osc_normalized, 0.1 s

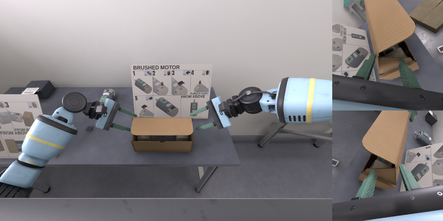R 481 -122 963, 6 79 -61, 72 39 58, 52. L 485 148 950, 7 -79 -61, -71 39 -59, 53. Base. Head 0 48. Camera 130 0 1411, 67 0 -74, 0 -100 0

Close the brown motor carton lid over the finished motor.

[-0.002, -0.004, 0.117, 0.004, 0.002, -0.018, 0.06, 0.000, 0.000, 0.000, 0.000, 0.000, 0.000, 0.05, 0.000, 0.000, 0.000, 0.000, 0.000]
